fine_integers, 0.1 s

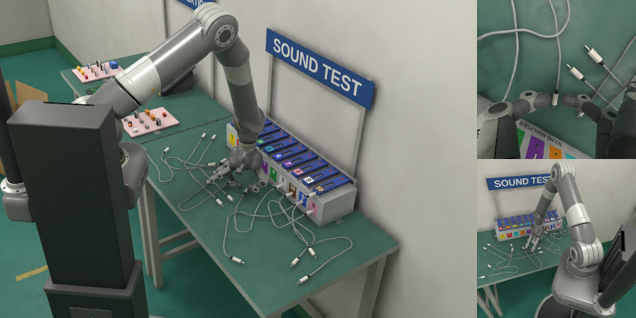R 418 -353 832, 1 3 -100, 23 97 3, 17, tips 0 -21 157, 30 125 157, 0 19 160, -30 123 158. Base. Camera -973 -443 1912, 82 7 -57, 9 -100 1
41849,-35274,83159,3638,31123,479,1651,0,-2124,15743,3034,12473,15700,0,1857,15992,-3034,12345,15818,0,0,0

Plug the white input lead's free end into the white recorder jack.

41899,-35065,81346,4045,31070,480,1695,0,-2112,15748,3034,12476,15722,0,1868,15984,-3034,12530,15689,17,0,4
